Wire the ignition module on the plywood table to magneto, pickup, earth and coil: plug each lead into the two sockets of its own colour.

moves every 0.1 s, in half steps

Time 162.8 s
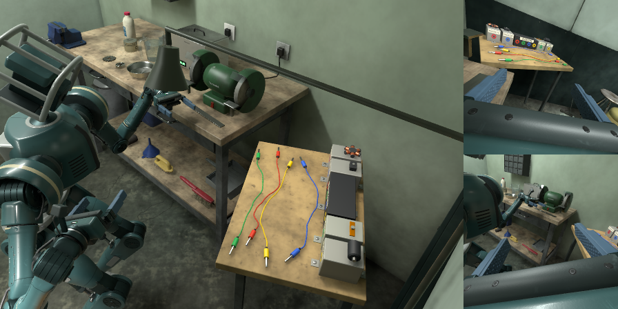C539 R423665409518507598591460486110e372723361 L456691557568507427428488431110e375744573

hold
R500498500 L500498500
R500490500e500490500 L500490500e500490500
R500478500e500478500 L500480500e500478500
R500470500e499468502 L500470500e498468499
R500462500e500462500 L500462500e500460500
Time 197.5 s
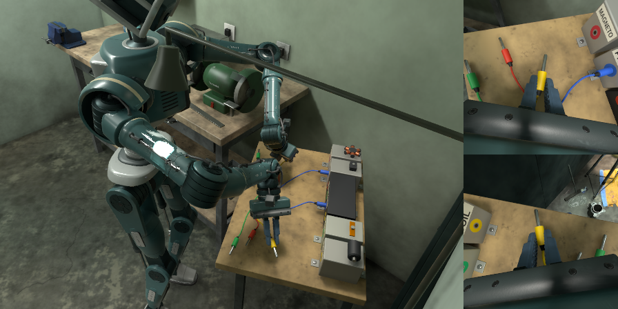C539 R535710408511581442402498478013e489631387 L559710505542581542571500430013e535627548

R525488497500462500500 L457488429500536500500e500488454
R525496497501462498500 L457496421500536500500
R525500497501464498500 L470500418500536500500
R525500497500464500500 L488502415500536500500
R527500498500462500500e491484488 L507502412499536502500
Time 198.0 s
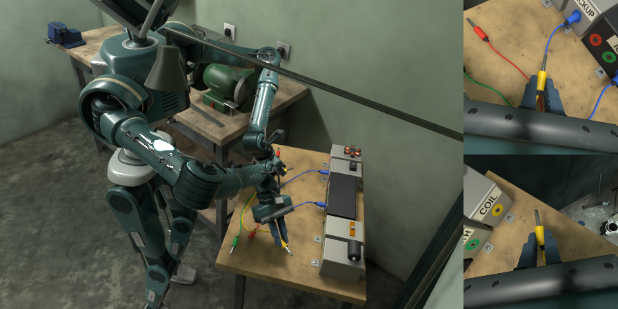C539 R542710407530581450416498446013e486628383 L551709483553580526544500410013e534626534

R527500498500462500500 L523500409499536502500
R524498498500462500500 L530500409500536500500
R525498497500462500500 L531500408500538500500
R525500497500462500500 L533500409498538499500e486500456
R527500498500464500500 L533500409498536499500e483500454
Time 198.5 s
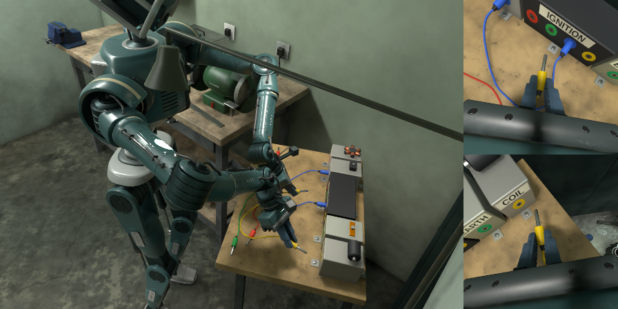C539 R549710407546581464440498420013e482624379 L559709459559581507511500401013e531627521

R525502497500464500500 L531502418500536500500
R522508497502462501500 L528508431500536500500
R518516496500464500500 L522518452497536500500
R516524495501468498500 L518528473497532500500
R512526497500474500500 L515526491500526500500
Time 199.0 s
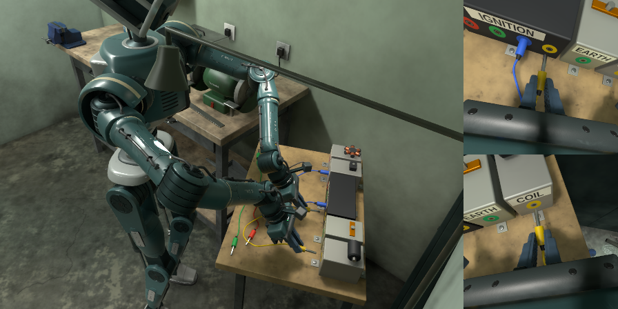C539 R554714406554582481469499405013e479623376 L566713444558581488479500402013e528630516

R508522499500484500500 L510520497500516500500
R504512501500492500500 L506512499500508500500
R501504498
L500500500
hold
hold
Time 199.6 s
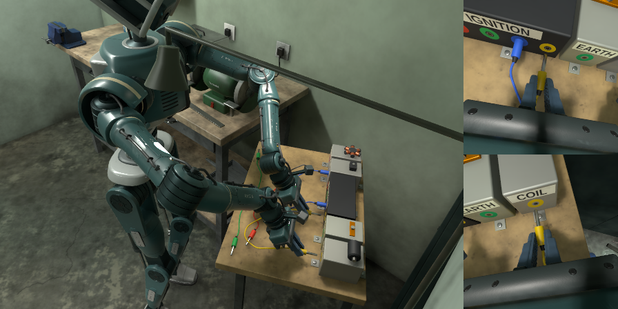C539 R555716405555582484475498403013e479625376 L567715444557581485474500404013e528632517

R505500496 L505500496
R512502494 L512500494
R514502495 L514500495500502500500
R511502496e503506502 L512500497
R512500497e500510500 L512500497
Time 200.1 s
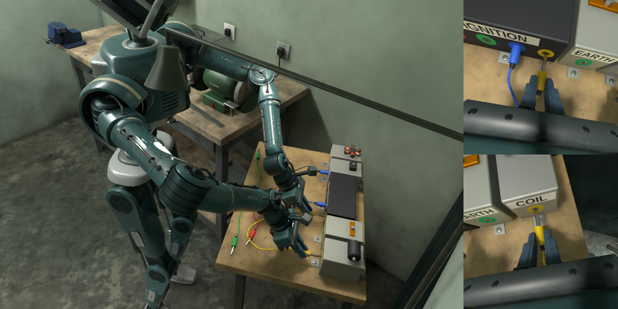C539 R558717404555582484475498403013e480625377 L569716443557581484473500404013e528633516

R512498497e497512500 L512500497
Re496510499
hold
L500500500
R500500500
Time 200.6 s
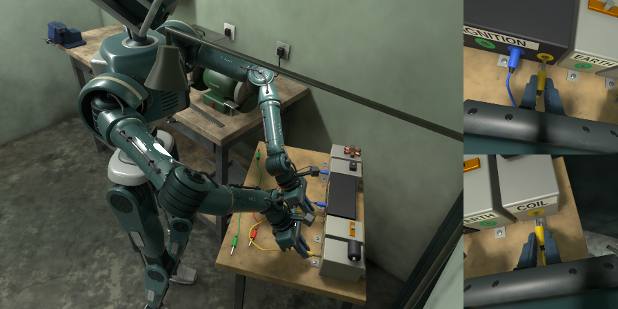C539 R559717404555582484474498403013e479627377 L571715443557581484473500404013e528633515

R501500498 L503500500
R510500497 L510500497
R522500494 L522500494498500499500
R537496488498500496500 L539498495499498494500
R550494481497500490500 L555496497499498492500
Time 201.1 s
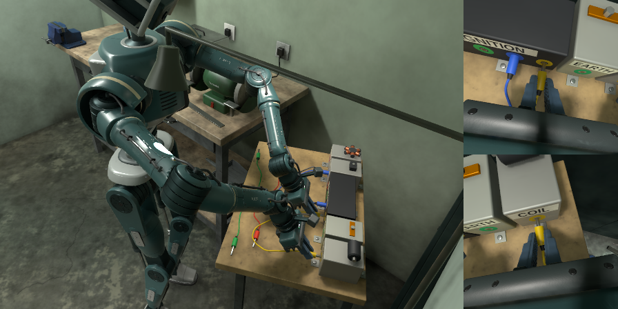C539 R562717403555582484475498403013e481627379 L574715442557580484473500404013e527634514

R553494480 L561496496499498492500
R553492480 L560496498
R557492478 L566496496499498489500
R557492478496502489500 L568496497
R550492481 L558496500
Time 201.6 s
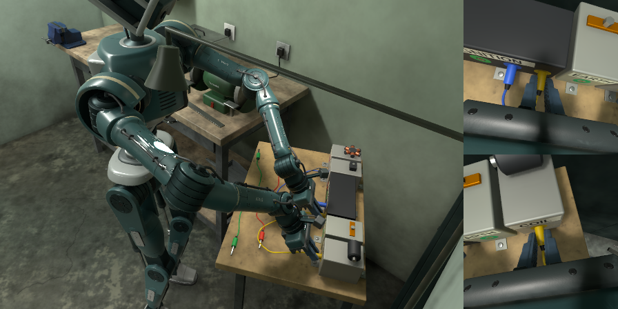C539 R565717402555582484474498403013e483628381 L577715441557581485473500404013e525636512

hold
hold
R534494486499500492500 L546496500
R522496492499500494500 L536498500499500492500
R510498497500500497500 L526498500499500494500
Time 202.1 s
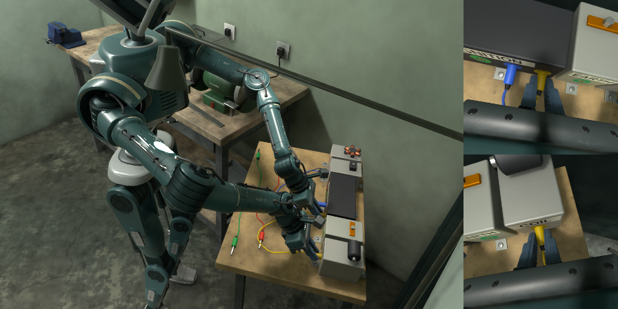C539 R565717402555582484474499403013e483628380 L577715441557581485473501404013e525636512

R502500501500500500500 L514500501500500497500
R499500502 L507500501498500499500
L500500500500500500500
L498500499
hold
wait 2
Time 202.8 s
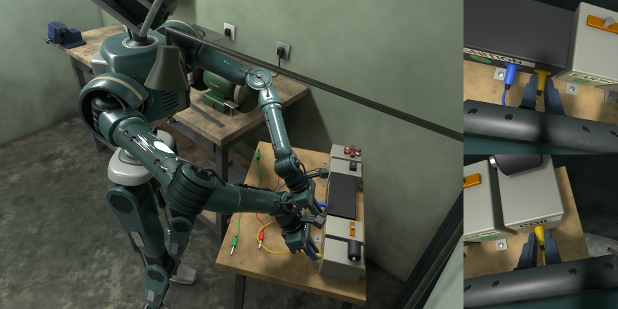C539 R565717402555582484474498403013e482628380 L577715441557581485473501404013e526635513

R499500502500500500513 L497500500500502500513
hold
R499500502 L500500500500500500500
hold
hold
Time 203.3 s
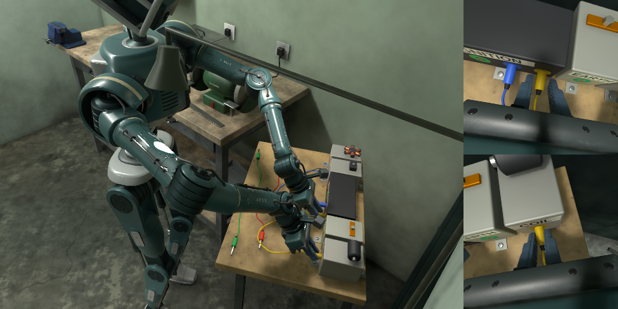C539 R565717402555582484474498403014e482628380 L577715441557581484473500404026e526636513

hold
hold
hold
R501500498
hold
hold
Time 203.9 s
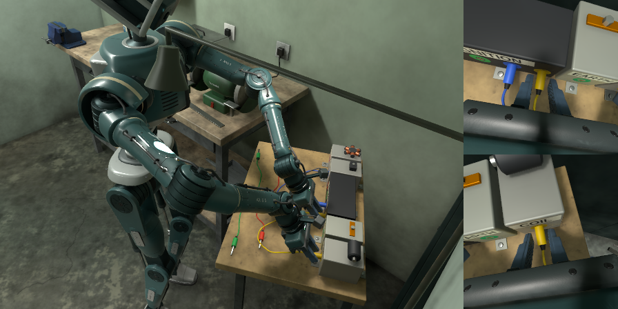C539 R565717402555582484474498403026e482628380 L577715441557581484473500404026e526636513

R497492500 L497492500
R490484503 L490484503e509480505
R481472505500504500500e491478488 L482472507500494500500e511468506
R474464508500512500500 L475464513500488500500
R470466512500522500500 L475466526500480500500
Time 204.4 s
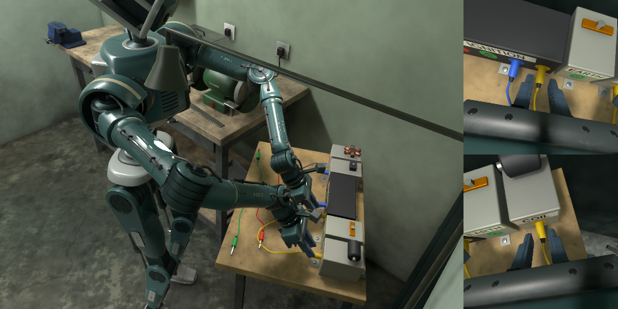C539 R562711403554582482470499405026e480624378 L573710442558581487477500403026e528630515

R467476517502530501500 L475476542499470502500
R468488521502536501500 L480488558500466503500
R469498524500538500500 L482498569502464501500
R465504526500538500500 L483504575500462500500
R463504525500538500500 L481504577500462500500
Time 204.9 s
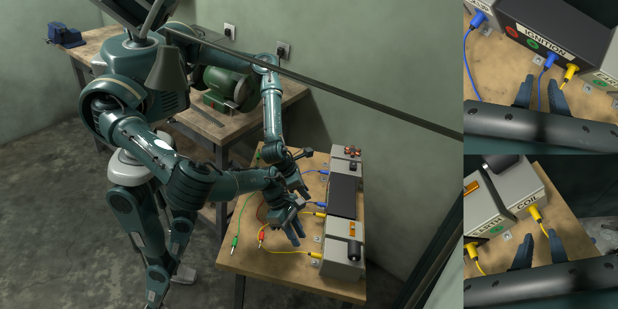C539 R553708409546582466441499419026e483625380 L568707458559581505508500400026e531626522

R466502524502538501500 L483502575500464503500
R466504524500538503500 L483502575500464503500e510492530
R466504524500538503500 L484502576500464500500
R466504524500538500500 L483502578500464500500
R466504524500538500500 L481502577502462501500
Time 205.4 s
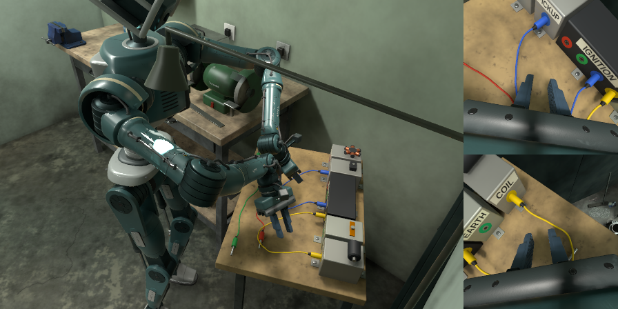C539 R543709416531582452417499445026e488629387 L563707479553581523541499409026e534625532

R466502524500538500500 L481502574502462501500
R466504524502538501500e518512526 L483502575499464502500
R466502524502538501500 L483502575499464502500
R466502524500538500500 L481504577500464500500
R464504523500538500500 L481504577502464501500e502498540
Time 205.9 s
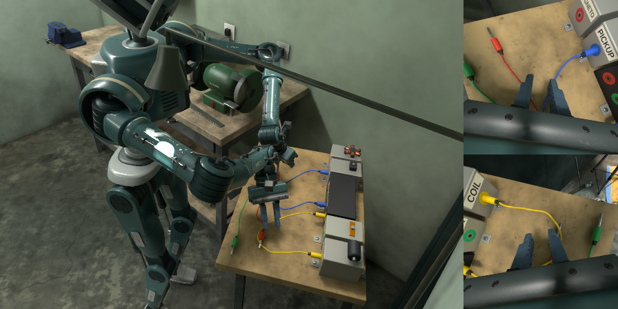C539 R534709422512582444403499478026e492633393 L558708500542582539569499428026e535625543

R464504523500538503500 L483502575502464501500
R465502526500538503500 L483502575500462500500
R468502526502538501500e510510520 L484504573499462502500
R469506524500538500500e513496520 L485506569499464502500
R474514518500536500500e509502517 L487514553500468500500
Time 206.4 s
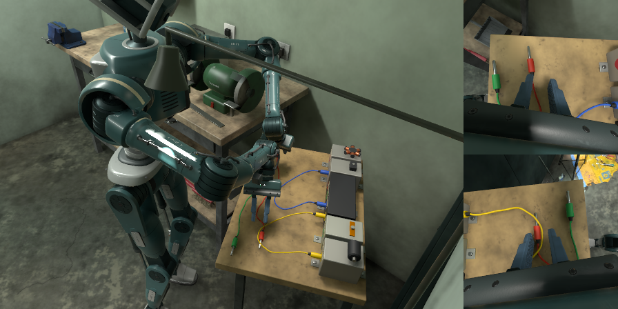C539 R525710429491582444401499513026e495636399 L553709520525582551590500456026e535626557

R483520512500530500500 L490524535500472500500
R491522505502520501500 L495524516500480500500
R497518500502512501500 L499518504500488500500
R500510500
L501502498
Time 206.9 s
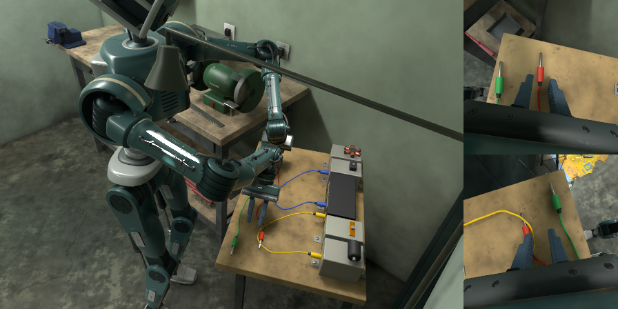C539 R522714430481582446405498530026e495640401 L552714524517582554596500471026e534629558

L501500498500500500500
hold
L500500500
R503500492500492500500
R507502485501484498500
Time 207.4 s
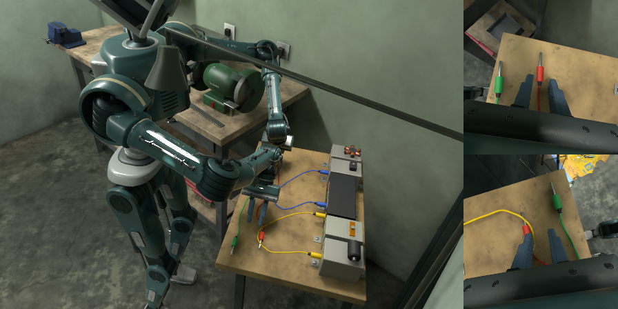C539 R523714430483582446404498528026e495640401 L552714524517582554596500471026e534629558

R511504476501476498500
R514504468503470500500
R516504467503466500500
R516504467501466498500
R516504467501466498500
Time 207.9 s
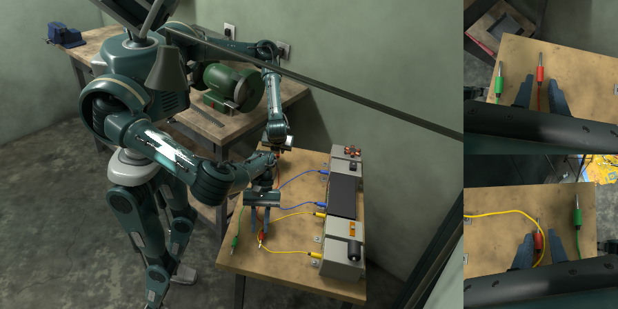C539 R526716422498584445400498501026e492636394 L552714524517582554596500471026e534629558

R516504467502466501500
R517504465502466501500
R516504467503466500500e482478471
R513510470503466500500
R514518473502468501500
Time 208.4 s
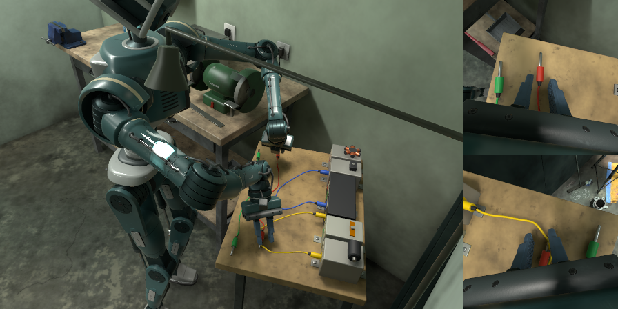C539 R530717413515585449405498469026e487632386 L552714524517582554596500471026e534629558

R510528480502478501500
R508532483500488500500
R505524491500494500500
R502512494
hold
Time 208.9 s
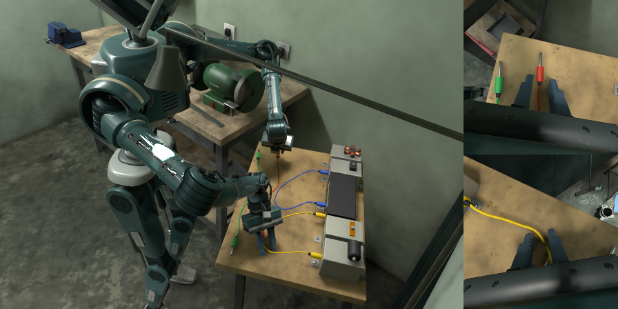C539 R532723409520585452409497458026e485634384 L552714524517582554596500471026e534629558

R500502500
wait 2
R499500502500500500474
hold
R500500500
hold
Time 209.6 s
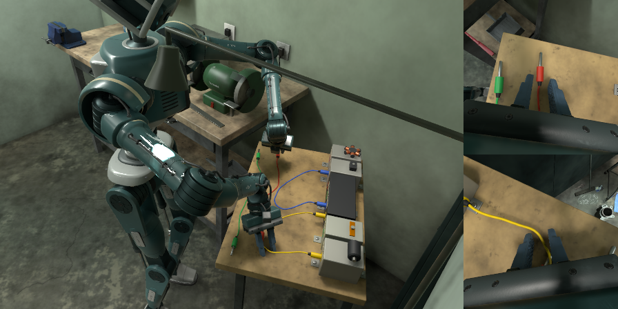C539 R532724409520585452409498458026e485634384 L552714524517582554596500471026e534629558

hold
hold
hold
hold
R500498500
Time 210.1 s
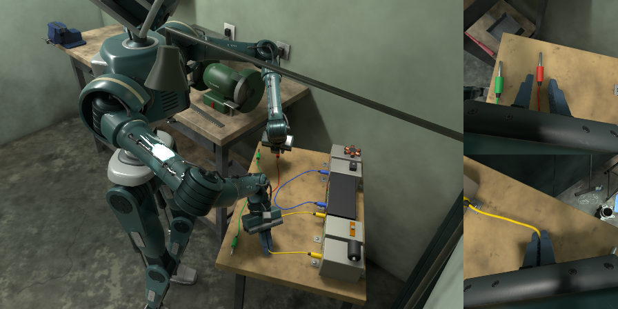C539 R532724409520585452409498458002e485634384 L552714524517582554596500471026e534629558

R500490500
R499480502
R500464503500502500500
R507452508500504500500
R520454520500506500500
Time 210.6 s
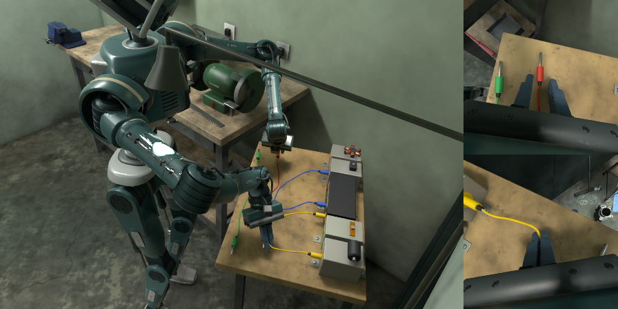C539 R533716410519585452409498459002e485630383 L552714524517582554596500471026e534629558

R532464534498508499500
R541480545498510499500
R546496551500510500500
R545516550500510500500
R538532542498510499500
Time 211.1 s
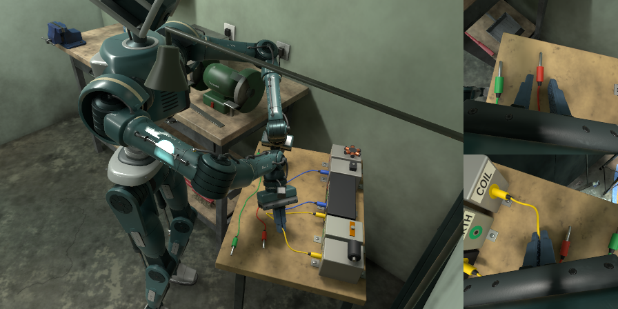C539 R543713422515585449406497467002e494632396 L552714524517582554596500471026e534629558

R528542529498508499500e526528555
R517546518498506499500
R507536508500504500500
R502522501500502500524
hold
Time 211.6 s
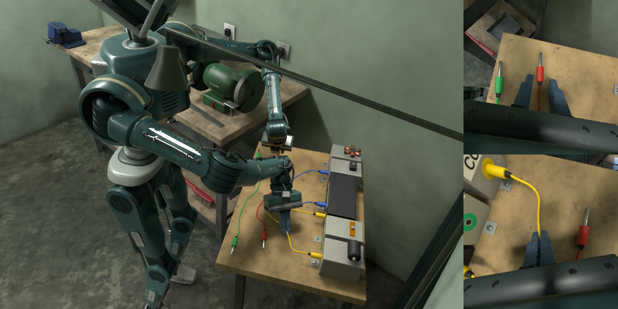C539 R548722426513584448404497473006e498638405 L552714524517582554596500471026e534629558

R500502500
hold
hold
hold
R500498500
R498486499500504500500
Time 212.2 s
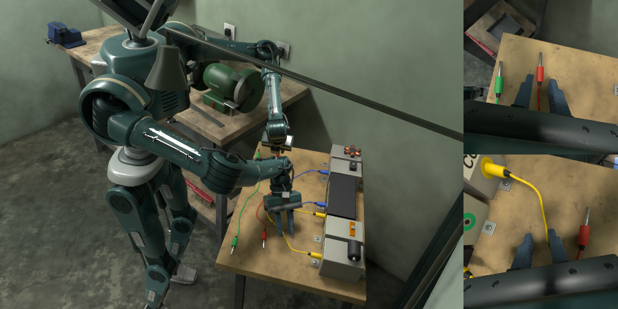C539 R548722426513584448404498473026e498638405 L552714524517582554596500471026e534629558

R496468499500508500500
R489448501498514499500
R478438503496522499500
R455448506496526499500
R434470510497526500500
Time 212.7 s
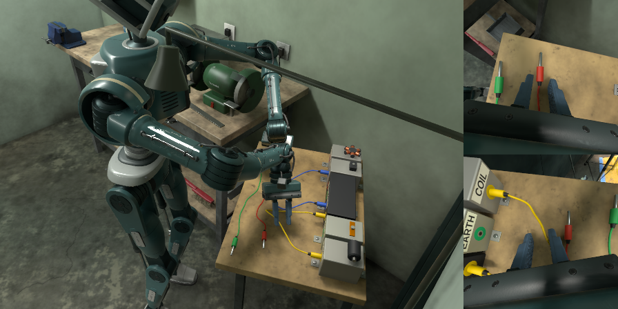C539 R542710427505583444401498488026e498633402 L552714524517582554596500471026e534629558

R430498509497526500500e496502492
R437520509497524500500
R460530507497518500500
R482528501497512500500
R494516501
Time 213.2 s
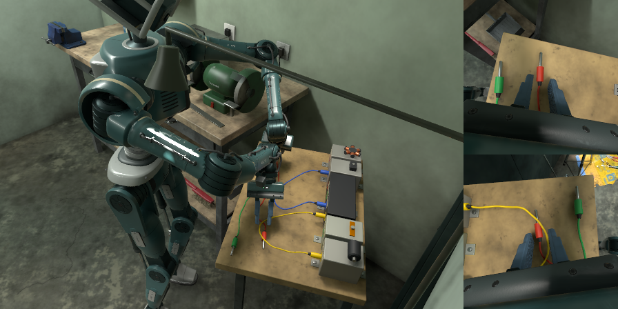C539 R529714428495581442400499506026e497637402 L552714524517582554596500471026e534629558

hold
hold
hold
R501504483507502501489
R501508466516502499500
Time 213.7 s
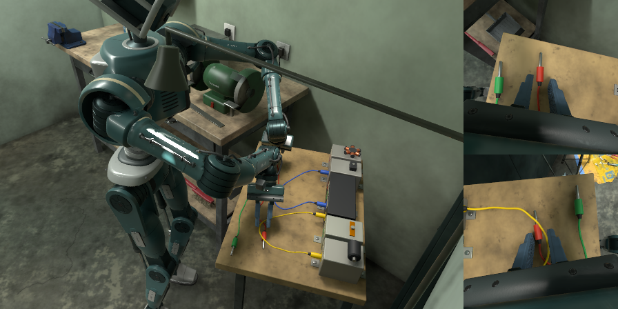C539 R529715426494583445400498508019e496637400 L552714524517582554596500471026e534629558

R499510449522502497500
R501510440527504498500
R501512437530504498500
R498516443528504496500
R499524462520502497500
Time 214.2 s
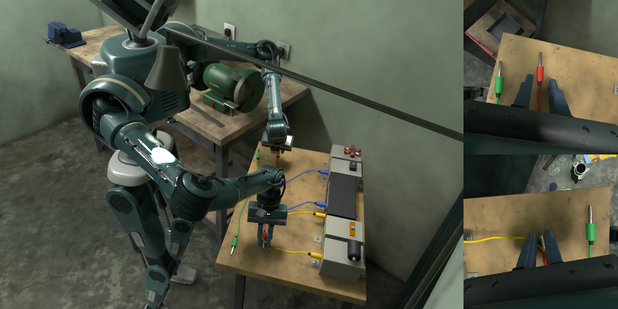C539 R528719411495594467401498511015e483635382 L552714524517582554596500471026e534629558

R500530480513502500500
R501526498
R501516508
R502508514501500498500
R500504513
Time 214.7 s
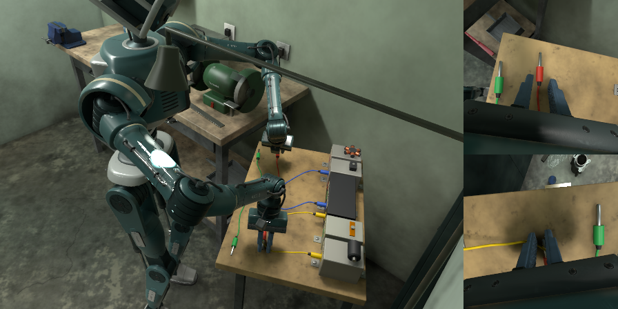C539 R529723412495596471401498511015e481638381 L552714524517582554596500471026e534629558

R500502510
hold
hold
hold
hold
R497502500499500502485
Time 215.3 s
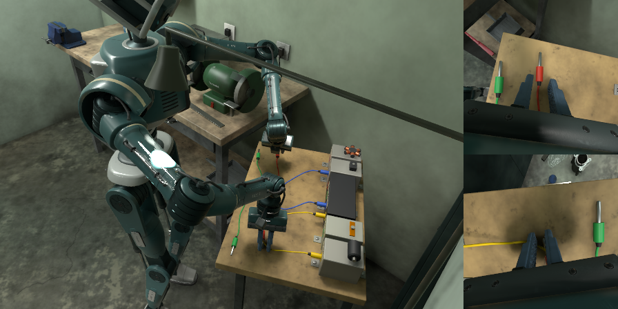C539 R529723413495596471401499511014e482638382 L552714524517582554596500471026e534629558

hold
hold
hold
R500498500
R497494500
R489492501500502500500
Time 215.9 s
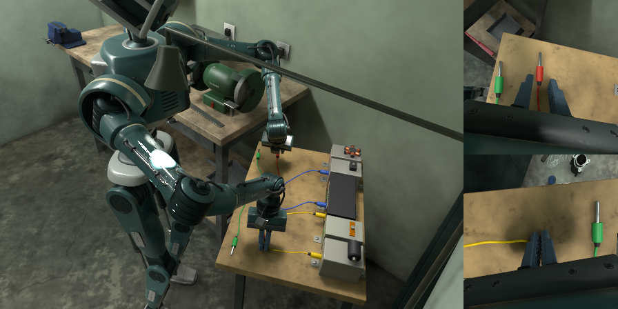C539 R528723413495596471401498511005e482638382 L552714524517582554596500471026e534629558

R479494501500506500500
R473498502500508500500e490494490
R469500504500508500500e490494490
R469500504500508500500
R469502504500510500500
